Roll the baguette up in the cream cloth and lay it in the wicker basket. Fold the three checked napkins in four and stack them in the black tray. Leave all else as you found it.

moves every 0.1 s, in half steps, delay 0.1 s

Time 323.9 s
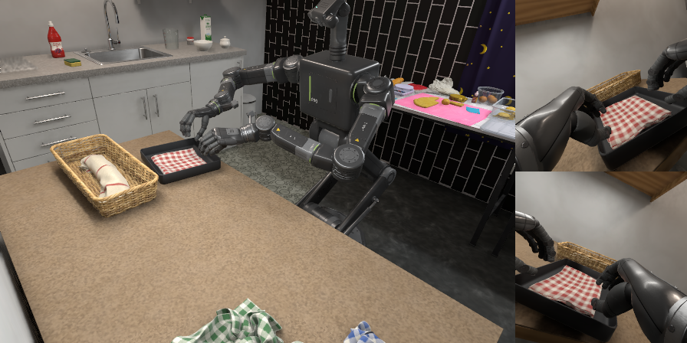C530 R441631547475577441433442453026t515526624i521567626m504567625r488568621l472570609e473606666 L460631515436577506573558537027t515474624i521433626m504433626r488432622l472430609e575622481

R494440515 L513440484
R495452511 L509452487
R498468508 L506468492
hold
R502494501
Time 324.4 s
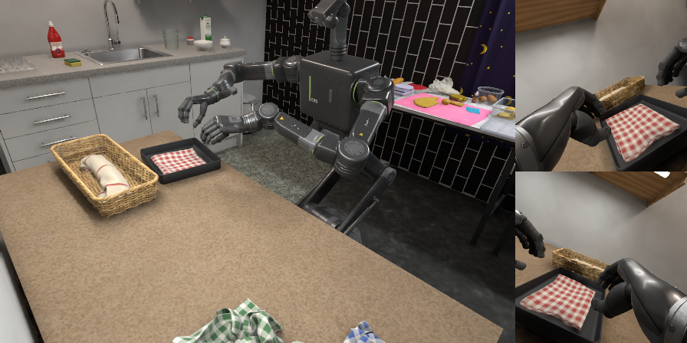C530 R439619550475577441433443453026t515526624i521567626m504567625r488568621l472570609e473599669 L462620513436577506573558537027t515474624i521433626m504433626r488432622l472430609e576615476

hold
hold
B500502500
B501508499
B503516497
B505525495
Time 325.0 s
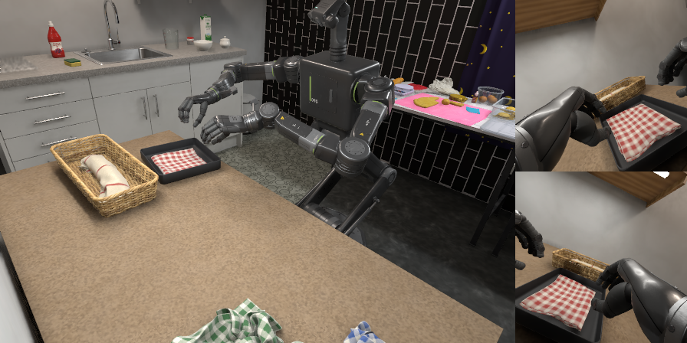C530 R440619549475577441433443454026t515526624i521567626m504567625r488568621l472570609e474599668 L462619512436577506573558537027t515474624i521433626m504433626r488432622l472430609e576614475

B506534493
B507542492
L504496500 B508549491
B510554490
B511560489
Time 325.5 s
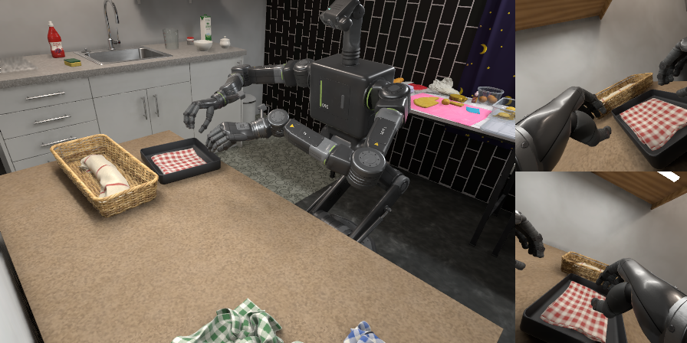C530 R448619534474577442432442455026t515526624i521567626m504567625r488568621l472570609e484599654 L470620496436577508574558535027t515474624i521433626m504433626r488432622l472430609e582614458

B512564488
B512568487
B513570486
B513571487
B513572487
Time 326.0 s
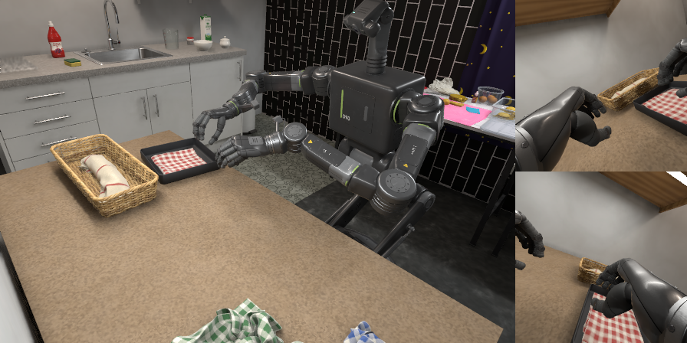C530 R461619509471577443430442458026t515526624i521567626m504567625r488568621l472570609e502599628 L481619469437577511575558532027t515474624i521433626m504433626r488432622l472430609e591614428

B512571487
B512569487
B512565487
B511560488
B510555490
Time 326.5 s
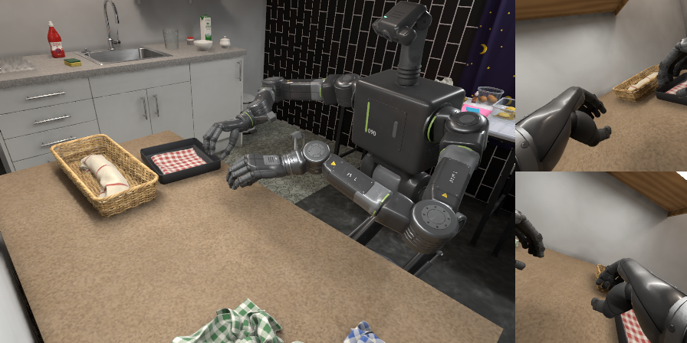C530 R473619482468577445428442462026t515526624i521567626m504567625r488568621l472570609e520599599 L491619442437577514577558528027t515474624i521433626m504433626r488432622l472430609e599614395

B508549491
B507542492
B506534493
B505526495
B503517497
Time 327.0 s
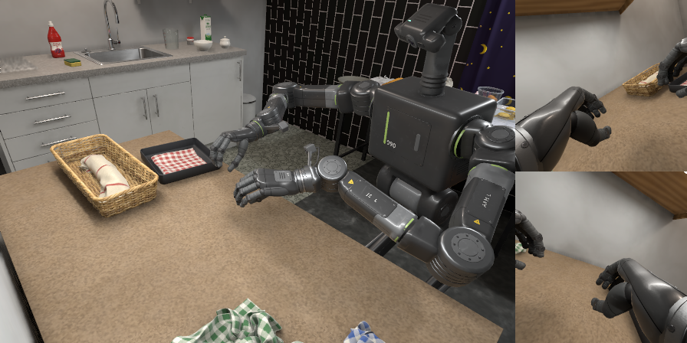C530 R480619465467577446427442464026t515526624i521567626m504567625r488568621l472570609e531599579 L497619424438577516578558526027t515474624i521433626m504433626r488432622l472430609e603614372

B501509499
hold
hold
hold
hold
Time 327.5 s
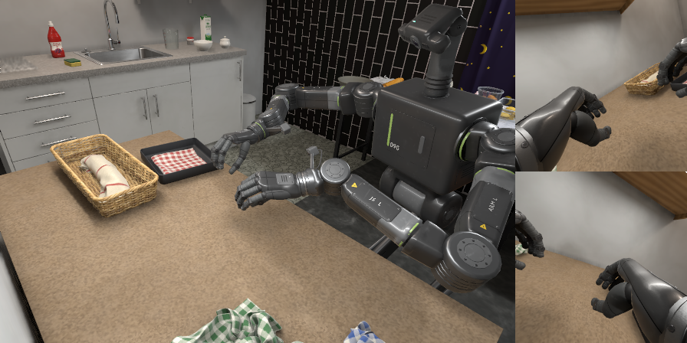C530 R481619463466577445426442464026t515526624i521567626m504567625r488568621l472570609e533599575 L498619422438577516578558525027t515474624i521433626m504433626r488432622l472430609e604614368

hold
hold
hold
R506496501497502496500t500499500i500502500m500502500r500501500l500501500 L510498489498496499500i500499500m500499500r500499500l500499500
R509494500493502492500r500502500l500502500 L519498476497490496500t500506500i500494500m500494500r500493500l500493500
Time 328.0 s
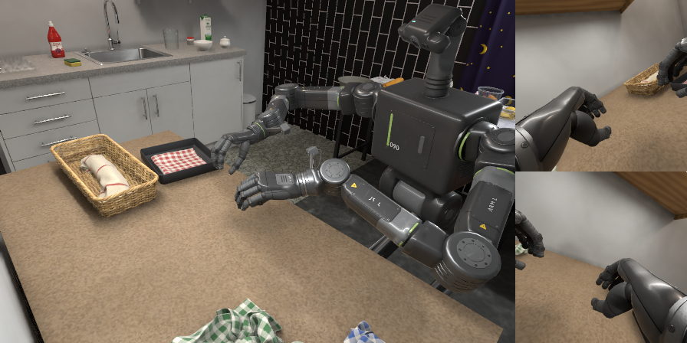C530 R481619462467577445426443464026t515526624i521567626m504567625r488568621l472570609e533599575 L498619422438577516578558526027t515474624i521432626m504432626r488432622l472430609e604614368

R515492501489504487500t500499500 L528498458496484495500i500493500m500493500
R518490500486506484500 L535496450496480495500t500505500
R521490502483506480500 L539498441495476493500
R521488502482506477500 L543498439495474493500e522490480
R523490503482506477500 L542500436493472492500e522488480
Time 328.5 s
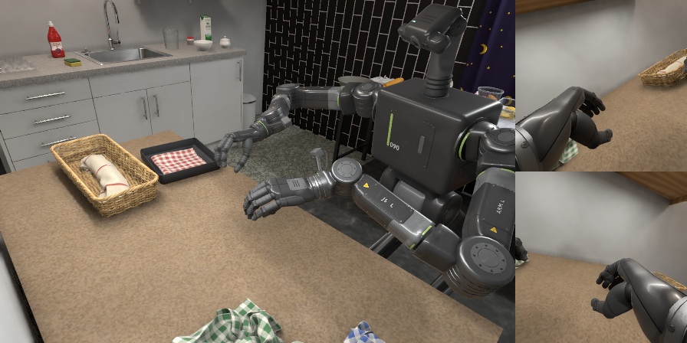C530 R485618463474574438418449474029t515525624i521569626m504569625r488570621l472572609e534599576 L505620410440580503575555536040t515480624i521425626m504425626r488425622l472424609e609614365

R521488502482508477500 L542500436493472492500e523488482
R521490502481508479500 L540500435493474492500e521490486
R523490503480506478500 L540502435493474492500e522492484
R523492503481506477500 L539504432493474492500e522492484
R523488503481506477500 L538502434493476492500
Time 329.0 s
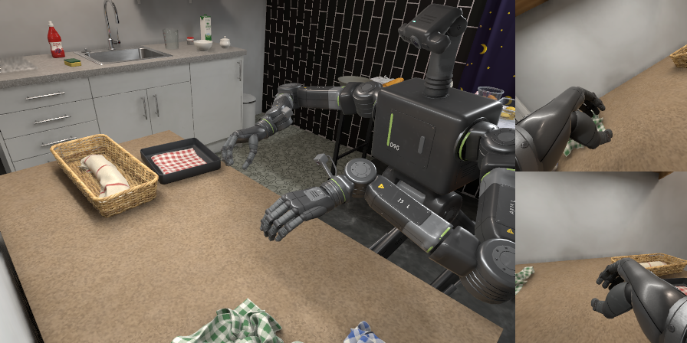C530 R490616463484567428408463486029t515525624i521569626m504569625r488570621l472572609e536599578 L515621393447583485569553549040t515480624i521425626m504425626r488425622l472423609e615612360

R521488502482508477500 L538504434496480491500
R523490503482506477500 L538510434497482489500
R523490503482506477500 L536514433497484489500
R523490503480506478500 L535516432496484491500e535490484
R523490503481508479500 L535520432496484491500e535490484
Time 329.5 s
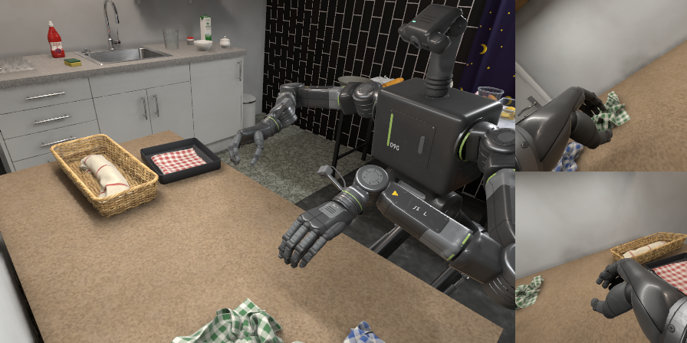C530 R496613463492558419402480496029t515525624i521569626m504569625r488570621l472572609e538599580 L524623377457586474565549558040t515480624i521425626m504425626r488425622l472423609e622611356

R521490502481508479500 L534522434496484491500e531492487
R521492502483506480500 L530522441496484491500e528498490
R518494500487504482500 L526516450496486494500
R515494501490502488500 L519512463498490495500
R511496501493502492500 L513508475497494496500
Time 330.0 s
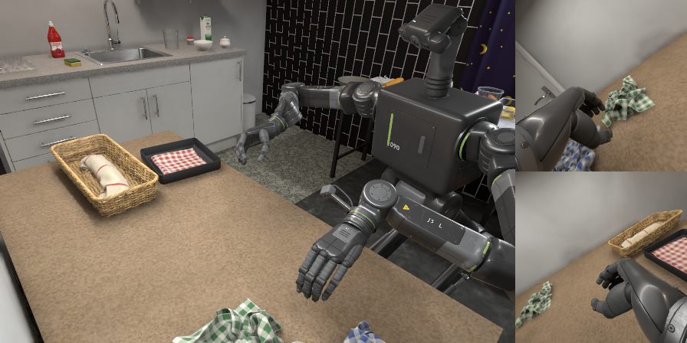C530 R500611464496547412400497503029t515525624i521569626m504569625r488570621l472572609e540599582 L532628362467588467560547565040t515480624i521425626m504425626r488425622l472423609e630609353

L506502488
hold
R502496501500500500500 L503498499
hold
hold
hold
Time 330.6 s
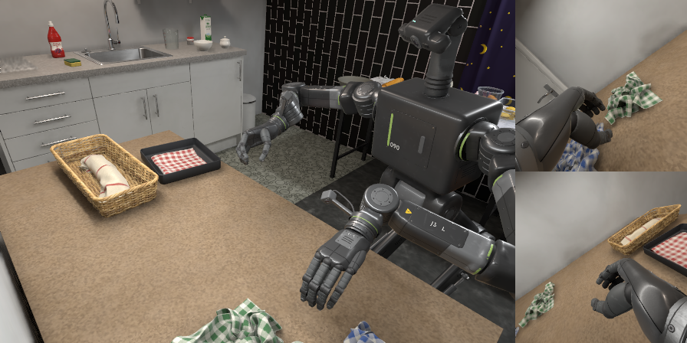C530 R501611464497545411400500504029t515525624i521569626m504569625r488570621l472572609e540599583 L533629359468588465559547565040t515480624i521425626m504425626r488425622l472423609e631609353

L503502499497500501500t500497500i500504499m500504499r500503500l500504500
L504506497492502503500t500495500i500506499m500506499r500505500l500506500
L505512494487502504500m500505500r500505500
L506514492482504504500t500496499i499502500m500501500
L506518492479504505500t500499500m500501500
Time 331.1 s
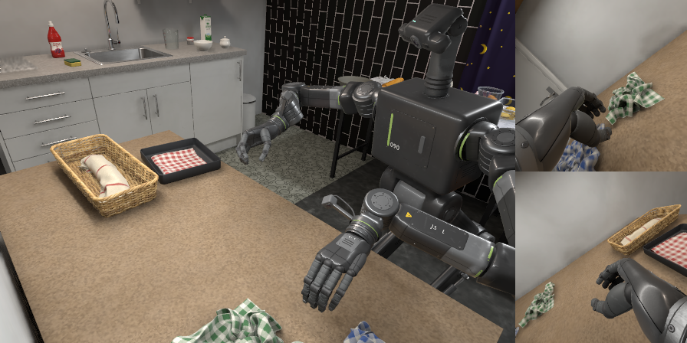C530 R501611464497545411400500504029t515525624i521569626m504569625r488570621l472572609e540599583 L533631358466585460559552562030t515476624i521431625m504431625r488430622l472429609e632610353

L505518491478504504500t500497500i500501500
L503522490477504506500t500491498i500504499m500503499
L500520487477504506500t500499500i500501500m500501500
L497520487477504506500t499503501
L497518487477504506500m500499501
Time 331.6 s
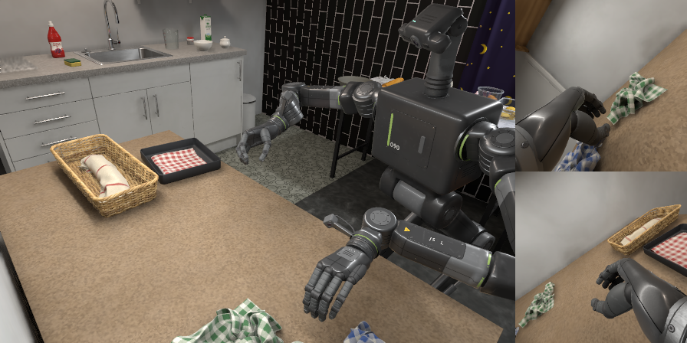C530 R501611464497545411400500504029t515525624i521569626m504569625r488570621l472572609e540599583 L533636355461575446559565548023t515471623i521433625m504432625r488431622l472429609e635613353

L497520489477504506500e501508503
L495520488477504506500t500501500
L492516489481504506500
L490518488485502503500
L489518487
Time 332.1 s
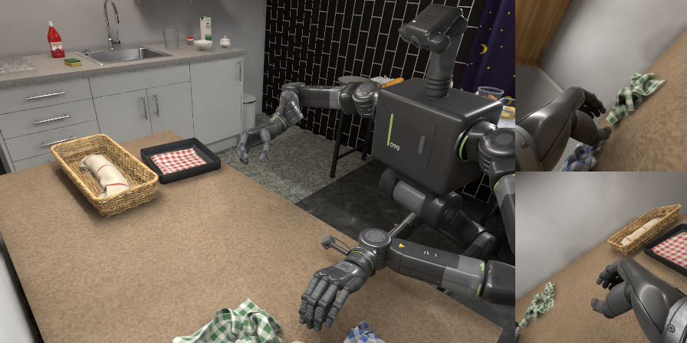C530 R501611464497545411400500504029t515525624i521569626m504569625r488570621l472572609e540599583 L531640352456562435557575533027t515474624i521432625m504432625r488431622l472429609e636616354

L485518486
L483512485
L484504483
L483498485
L487496486
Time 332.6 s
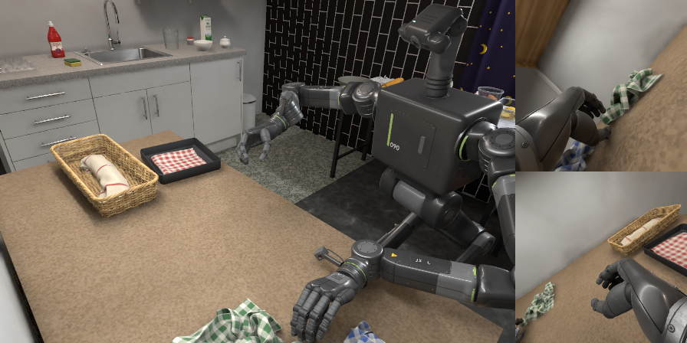C530 R501611464497545411400500504029t515525624i521569626m504569625r488570621l472572609e540599583 L527644348456560433557576531027t515475624i521432625m504432625r488431622l472429609e634618355

L489498490
L493498492
hold
hold
hold
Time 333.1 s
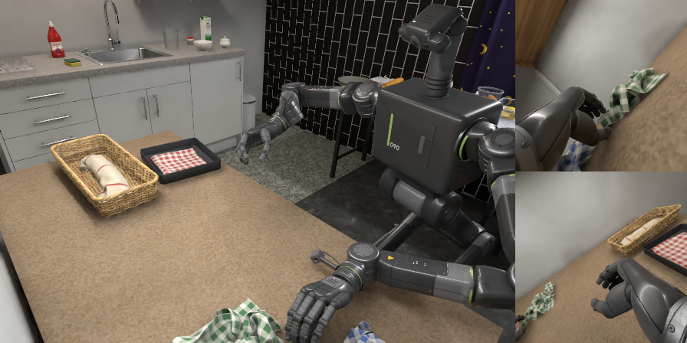C530 R501611464497545411400500504029t515525624i521569626m504569625r488570621l472572609e540599583 L525644346456560433557576532027t515475624i521432625m504432625r488431622l472429609e632618356

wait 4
L506498501
L512498504499502502500
L513498500
L513500497
L508502493
L505502491
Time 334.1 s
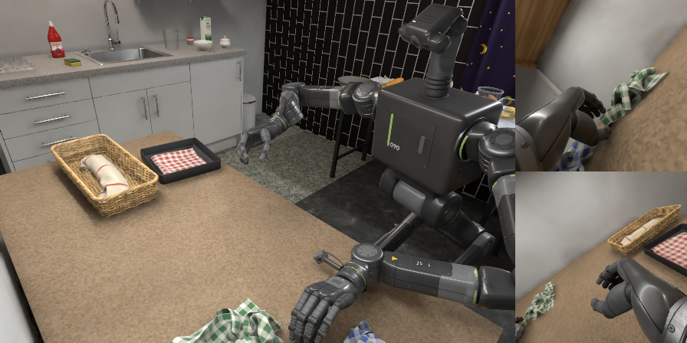C530 R501611464497545411400500504029t515525624i521569626m504569625r488570621l472572609e540599583 L527644346455560433556577531027t515474624i521432625m504432625r488431622l472429609e634617355

L499500488
L497498489
L494498490e491492500
L490498493t500502500
L490498497
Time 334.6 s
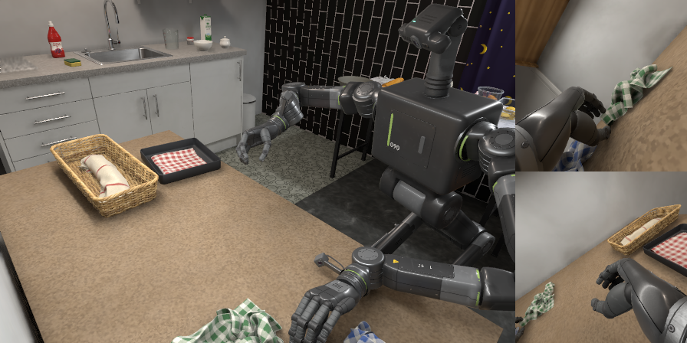C530 R501611464497545411400500504029t515525624i521569626m504569625r488570621l472572609e540599583 L526644344455560433556577531027t515474624i521432625m504432625r488431622l472429609e634617355

L490498502
L491498504
L493498505
L498498504t502502501
hold
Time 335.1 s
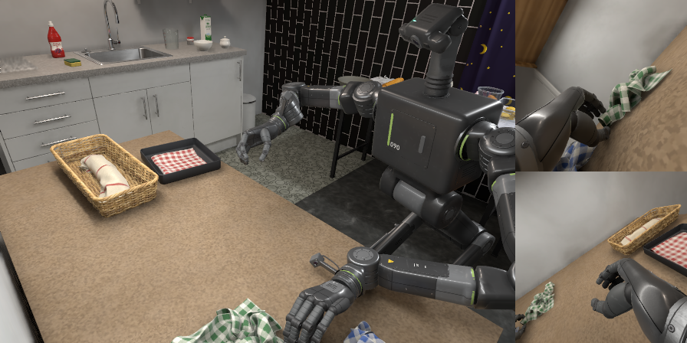C530 R501611464497545411400500504029t515525624i521569626m504569625r488570621l472572609e540599583 L524644344455560433556577531027t514474624i521432625m504432625r488431622l472429609e632617356

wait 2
Lt502502500
L502498501
L505496503t503502500
L506492505
L508488506498498499500t502502501
L508486506t500501501
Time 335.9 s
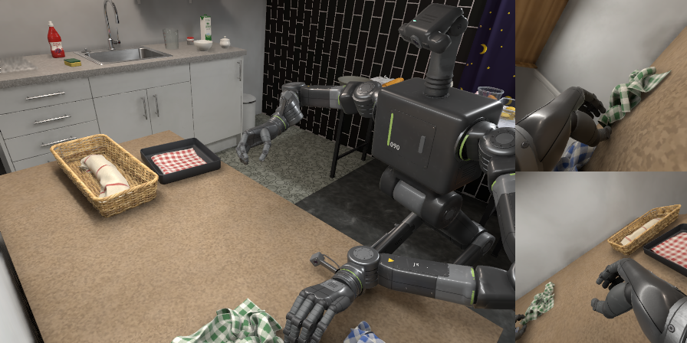C530 R501611464497545411400500504029t515525624i521569626m504569625r488570621l472572609e540599583 L524644344455560433557577531028t517475624i521432625m504432625r488431622l472429609e632617355

L508486506t498499500
L508488506
L509488505
L507488504
L504488502
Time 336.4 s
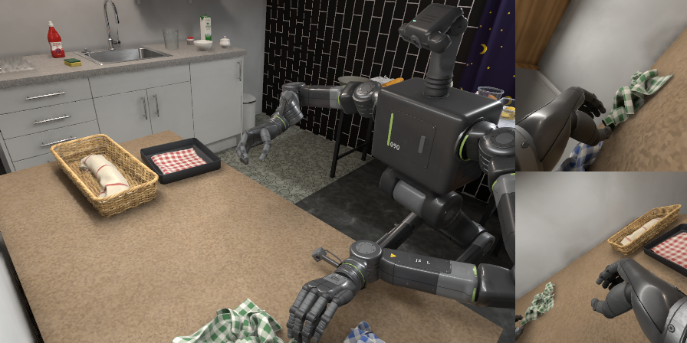C530 R501611464497545411400500504029t515525624i521569626m504569625r488570621l472572609e540599583 L526641346456559433557577531028t515475625i521432625m504432625r488431622l472429609e633616355

L500490500
hold
hold
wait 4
L502500501
hold
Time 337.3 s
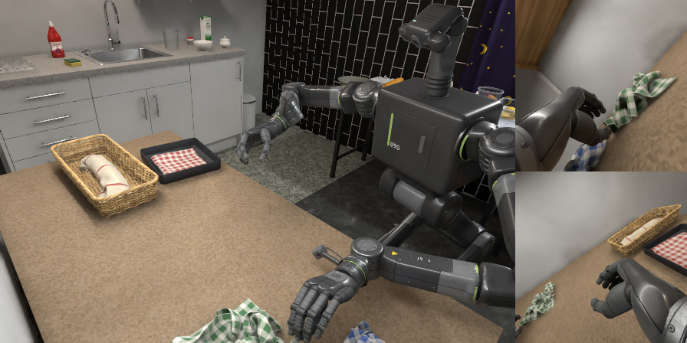C530 R501611464497545411400500504029t515525624i521569626m504569625r488570621l472572609e540599583 L526640346456559433557577531028t515475625i521432625m504432625r488431622l472429609e633616355

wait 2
L500500500502502501500
L498502499
L493504496
L489506495
L489504495
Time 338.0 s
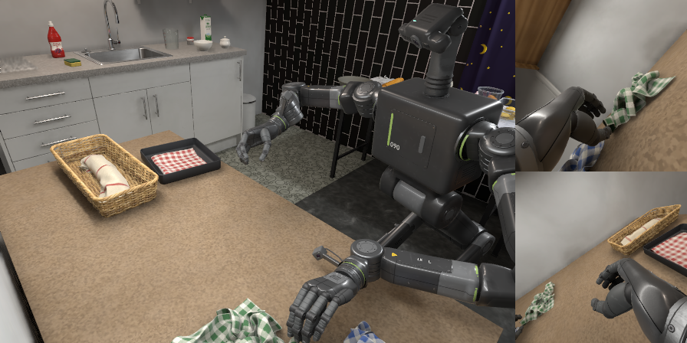C530 R501611464497545411400500504029t515525624i521569626m504569625r488570621l472572609e540599583 L525641346455560433557576531028t515475625i521432625m504432625r488431622l472429609e633616355

L491500495
L495498497
hold
hold
hold
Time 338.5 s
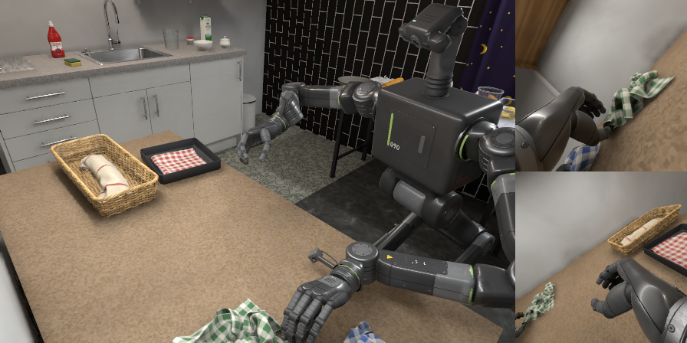C530 R501611464497545411400500504029t515525624i521569626m504569625r488570621l472572609e540599583 L523642345455560433557577531028t515475625i521432625m504432625r488431622l472429609e631617356

L500498500t500494500i500504501m500505500r500505500l500505500
L498500499
L496502500t500494500i500505500m500506500r500506500l500505500
L496502500t500495500i500507500m500506500r500506500l500505500
L496502500t500495500i500507500m500506500r500506500l500505500
L496502498t500495500i500507500m500506500r500506500l500505500
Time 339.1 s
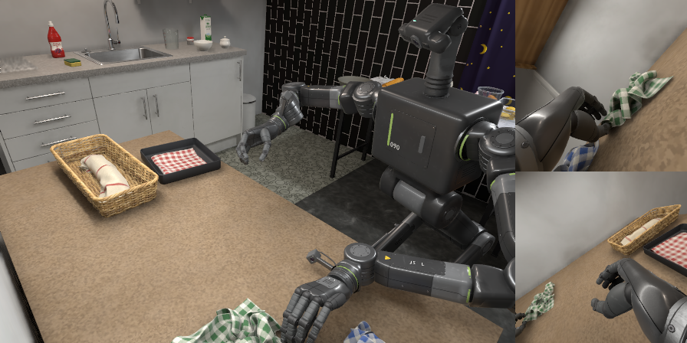C530 R501611464497545411400500504029t515525624i521569626m504569625r488570621l472572609e540599583 L522642344455560433557576531012t515467625i521440626m504440626r488439622l472437609e631617356

Lt500495500i500507500m500506500r500506500l500505500
Lt500495500i500507500m500506500r500506500l500505500
Lt500495500i500508499m500506500r500506500l501505500
Lt500494500i500507498m500506500r500506500l501505500
Lt500492499m500505499r500505499l500505500
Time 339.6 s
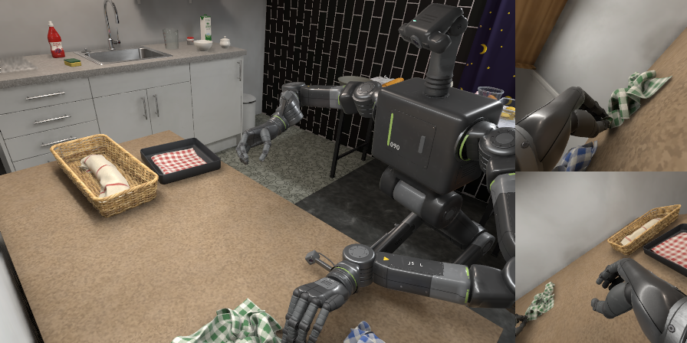C530 R501611464497545411400500504029t515525624i521569626m504569625r488570621l472572609e540599583 L521643344455560433557576531000t515462625i521448626m504449626r488449622l472445609e630617356

Lt500494499i500504499m500502499l500505500
Lt501488496i499508497m500504498l500504500
Lt502481493i498511496m501505497r500501500
Lt502477491i498513495m501506497
hold
hold
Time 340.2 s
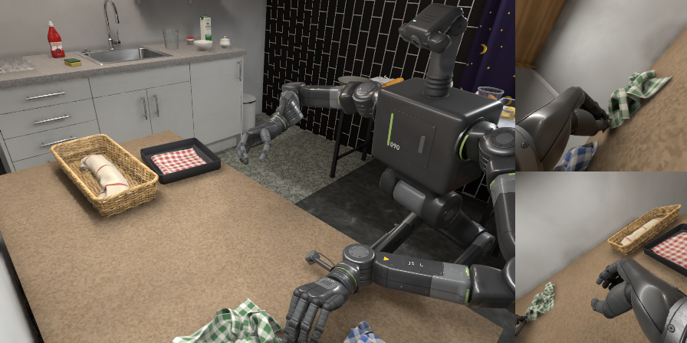C530 R501611464497545411400500504029t515525624i521569626m504569625r488570621l472572609e540599583 L521643344455560433557577531000t514461626i521449626m504452625r488453621l472451609e630617356

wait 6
L502492501
L501484503503498499500
L501474503504498500500e494486495
L499468502504498500500
L499464502504498500500
L498462504504498500500
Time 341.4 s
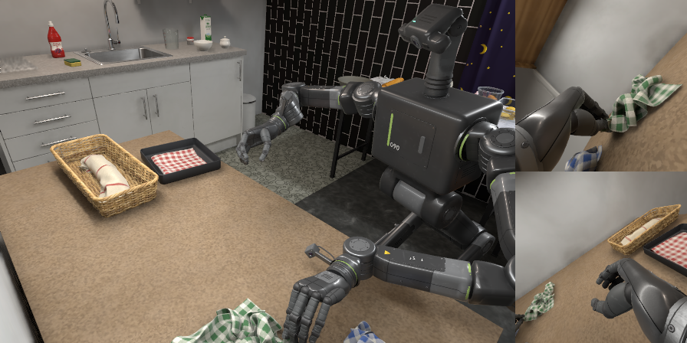C530 R501611464497545411400500504029t515525624i521569626m504569625r488570621l472572609e540599583 L521638345456561434556576533000t514461626i521449626m504452625r488453621l472451609e629615355

L501462503504498500500
L501462503504498500500
L501468503504498500500
L499472502504498502500
L499478502
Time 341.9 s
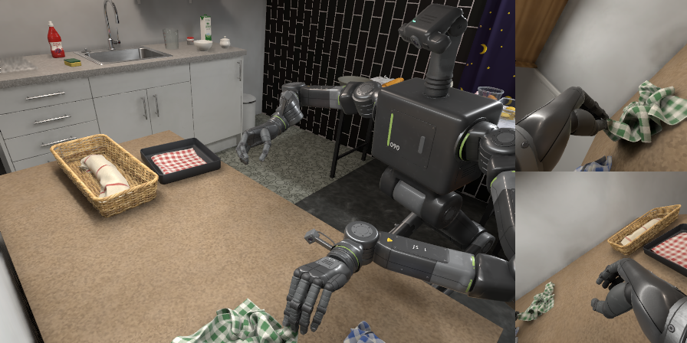C530 R501611464497545411400500504029t515525624i521569626m504569625r488570621l472572609e540599583 L520630345458564436556574537000t514461626i521449626m504452625r488453621l472451609e629612355

L499484502502500501500
L502490501
hold
hold
hold
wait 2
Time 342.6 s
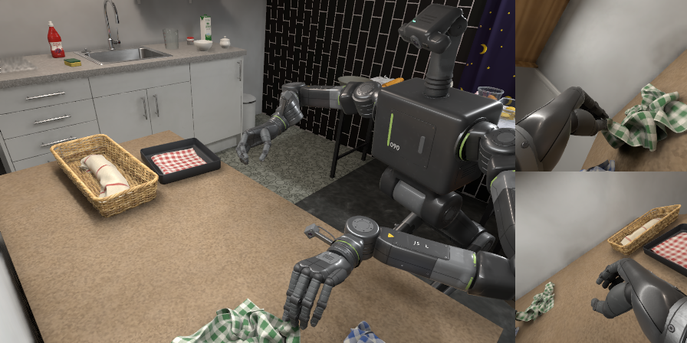C530 R501611464497545411400500504029t515525624i521569626m504569625r488570621l472572609e540599583 L520628345457564437555574538000t514461626i521449626m504453625r488453621l472451609e628611354

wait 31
L498486504503498499500
L495472509504498500500e485486499
L492456516507496499500e478480500
L491448518509496500500e472478501
L488438523512494499500e468478506
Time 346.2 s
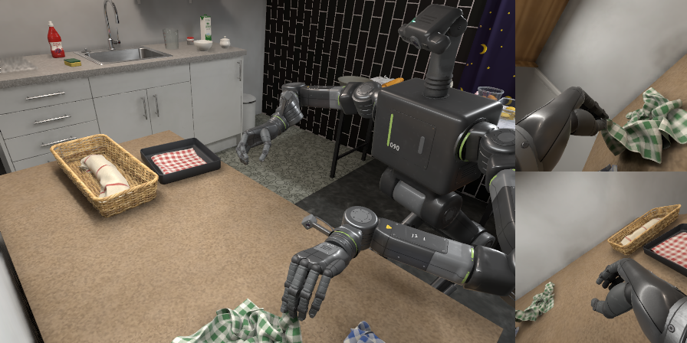C530 R501611464497545411400500504029t515525624i521569626m504569625r488570621l472572609e540599583 L519622347459567438555572542000t514461626i521449626m504453625r488453621l472451609e626609354

L489434526512494499500e465476507
L490430529512494499500e461474509
L493434528512494499500e461474509
L492434529512494499500
L492436529512494499500
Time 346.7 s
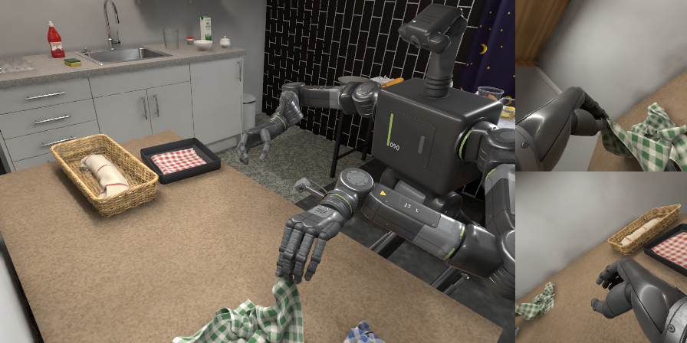C530 R501611464497545411400500504029t515525624i521569626m504569625r488570621l472572609e540599583 L516607354462573443553567551000t514460626i521449626m504453625r488453621l472451609e617603356

L492436529512494499500
L493438530512494499500
L496440534512496499500
L500438536511496501500e465464516
R503498499 L503438538511496501500
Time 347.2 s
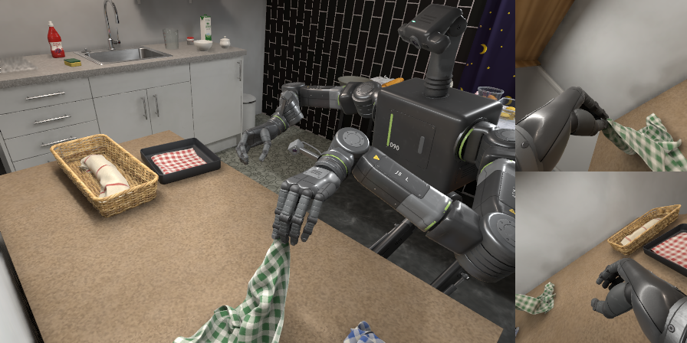C530 R501611464497545411400500504029t515525624i521569626m504569625r488570621l472572609e540599583 L514593362465579449551561560000t514460626i521449626m504453625r488453621l472451609e607597360

L505440539511496501500
L506442541511496501500
L507442544511496501500
L508440545511494501500
L510442546512496499500
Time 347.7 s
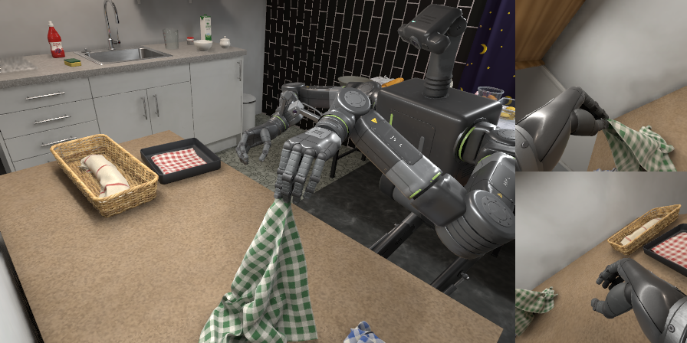C530 R501611464497545411400500504029t515525624i521569626m504569625r488570621l472572609e540599583 L515579372466583455548556567000t514460625i521449626m504453625r488453621l472451609e599589365

L511444544511496501500
L511446544511496501500e472458528
L510446546511496501500e481438524
L510446546512496499500e499408515
L513446545511496501500e511394513
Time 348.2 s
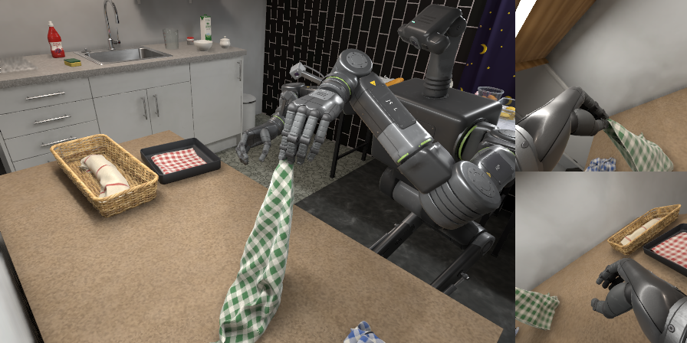C530 R501611464497545411400500504029t515525624i521569626m504569625r488570621l472572609e540599583 L516566384467587462546550574000t514460625i521449626m504453625r488453621l472451609e592579372

L516446544511496501500e513398518
Re500502500 L515448546511496501500e512410524
L514450548513496502500e510420530
L514450548513496502500e509424534
L517452547511498501500e511430535
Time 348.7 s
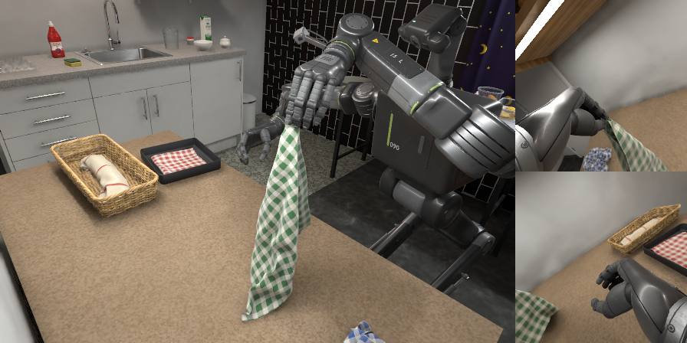C530 R501611464497545411400500504029t515525624i521569626m504569625r488570621l472572609e540599583 L519554396467589469542543580000t514460625i521449626m504453625r488453621l472451609e594555377

L516456544511498501500e509440534
L515464537509498500500e507454530
L510472528507498499500e505466525
L509480518504500500500e505478516
Le503488508
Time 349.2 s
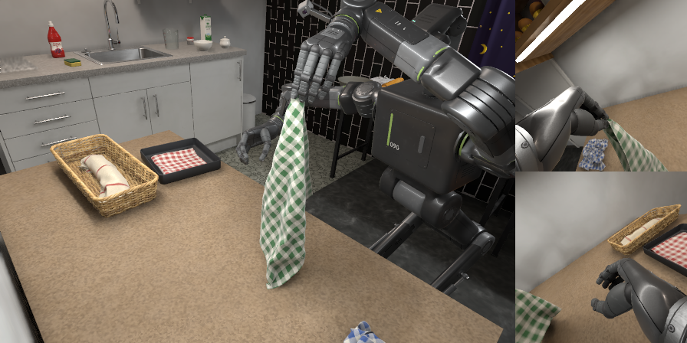C530 R501611464497545411400500504029t515525624i521569626m504569625r488570621l472572609e540599583 L522545406468591475541537583000t514460625i521449626m504453625r488453621l472451609e597541384

L505494503502500501500
L504496500
hold
hold
hold
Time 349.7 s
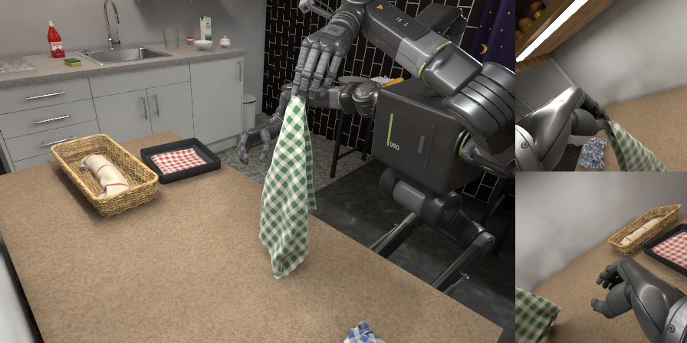C530 R501611464497545411400500504029t515525624i521569626m504569625r488570621l472572609e540599582 L522544407468592476541536584000t514460625i521449626m504453625r488453621l472451609e597540385

hold
hold
L504498497
hold
hold
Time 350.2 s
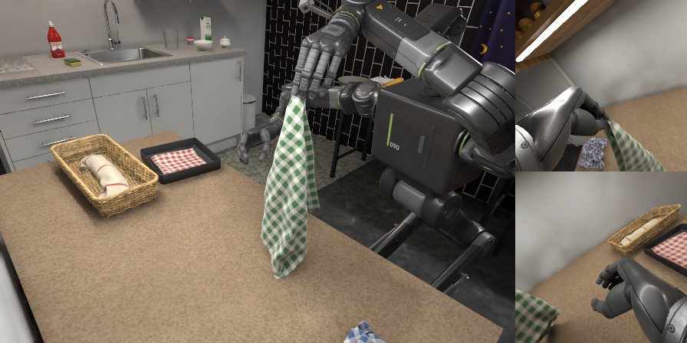C530 R501611464497545411400500504029t515525624i521569626m504569625r488570621l472572609e540599583 L522544406468592476541536584000t514460625i521449626m504453625r488453621l472451609e597540385

L505498498
hold
hold
hold
hold
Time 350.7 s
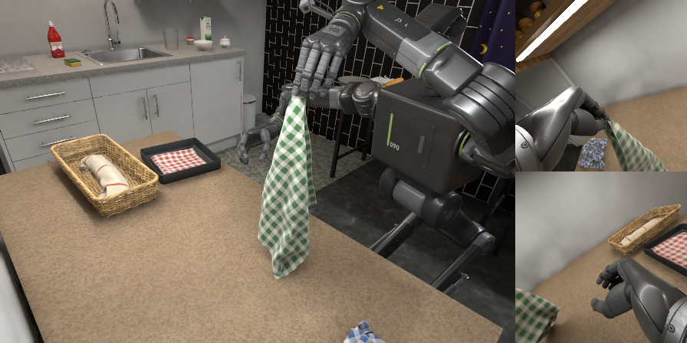C530 R501611464497545411400500504029t515525624i521569626m504569625r488570621l472572609e540599583 L522544406468592476541536584000t514460625i521449626m504453625r488453621l472451609e597540385

hold
hold
hold
hold
hold
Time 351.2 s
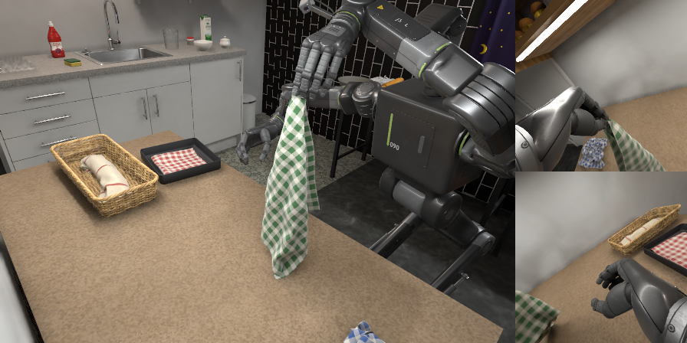C530 R501611464497545411400500504029t515525624i521569626m504569625r488570621l472572609e540599583 L522544406468592476541536584000t514460625i521449626m504453625r488453621l472451609e597540385

R508496493500502500500t500499500i500501500m500501500l500501500 L499496497500498500500
R514494485497506501500t500498500r500501500 L498494495500496500500e502488510
R522492475497510501500 L495494493500494500500e504482513
R527492469496512500500e473524461 L492492489499492502500e503482515
R530490464496514500500 L490492488499490502500e501486516
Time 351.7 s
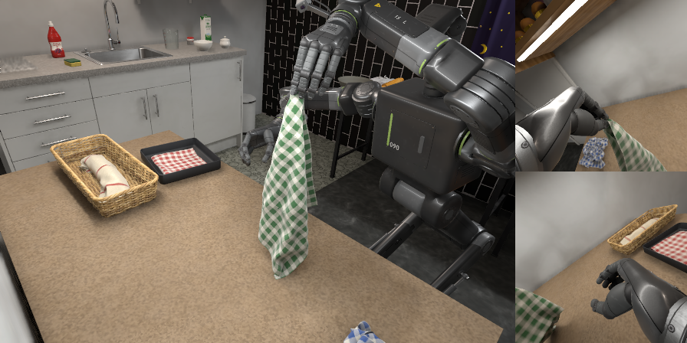C530 R503610461492544410400500508032t515523624i521570626m504570625r488571621l472573609e538602580 L521544405469592475538536585000t514460625i521449626m504453625r488453621l472451609e598538386

R532492460495516502500 L489490486499488502500e496486521
R532492460495516502500 L489490487500488500500e497484523
R534492459495516502500 L489492487500488500500e497486523
R534492459496516500500 L489490487500488500500e497488523
R534494459496516500500 L489490487499488502500e493488526
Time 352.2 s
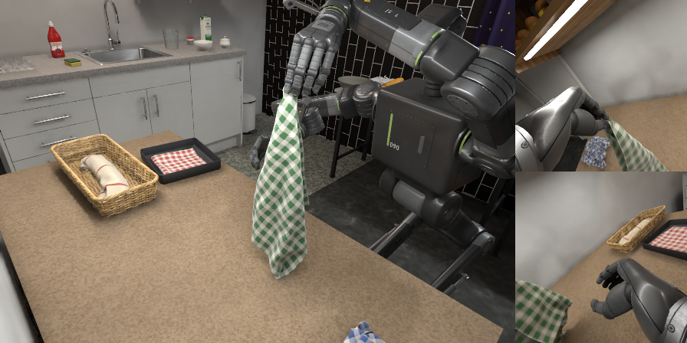C530 R510608451480539410402500521032t515523624i521570626m504570625r488571621l472573609e531610565 L517542402471591471530537588000t514460625i521449626m504453625r488453621l472451609e597534391

R533494458495516502500 L489490487499488502500e496488525
R533496458496516503500 L489490487499490502500e494490524
R533496458496516503500 L489492487500490500500e493492526
R533496458496514503500 L489490486500488500500e491494527
R533496458495514502500 L489490487500488500500e487496529
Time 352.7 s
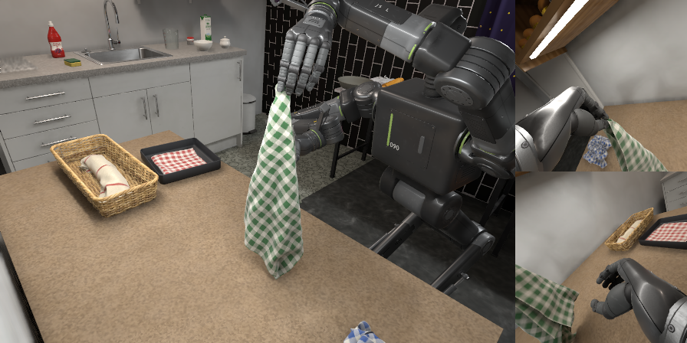C530 R517608442468536412406500534032t515523624i521570626m504570625r488571621l472573609e526619542 L514540399474591469521537590000t514460625i521449626m504453625r488453621l472451609e596532397

R533496458495514502500 L489490487499488502500
R534498459497514501500e513530408 L489492487499490502500
R532496460496514503500e524538409 L489492487499490502500
R530498464496514503500e532542420 L490492488500490500500
R525498468497512501500e535538432 L493492492500490500500
